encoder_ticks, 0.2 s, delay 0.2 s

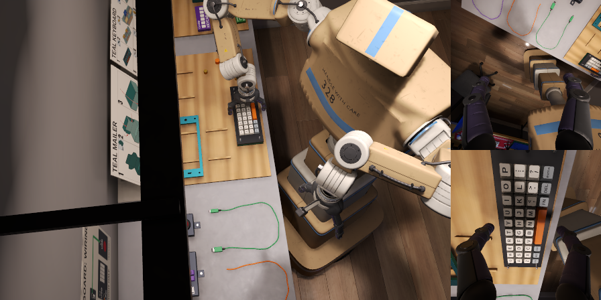R joints 62 59 -109 124 -60 -34 -5, 197 -334 54, -2 0 -100, -89 46 2, 111, tips 0 -64 146, 0 64 147. L joints 142 22 -112 99 -84 47 -110, 353 207 472, 0 0 -100, 0 -100 0, 126, tips 0 75 146, 0 -74 147. Torso joints 622. Base. Camera 721 395 1633, -21 -37 -91, -83 56 -3
2756,2720,813,3458,1362,1661,1997,111,0,-64,146,0,64,147,3668,2297,775,3176,1094,2581,799,126,0,75,146,0,-74,147,622,0,0,2048

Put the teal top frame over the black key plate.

2843,2706,856,3450,1265,1751,2043,111,0,-64,146,0,64,147,3667,2296,774,3175,1094,2582,798,126,0,75,146,0,-74,147,623,0,0,2048
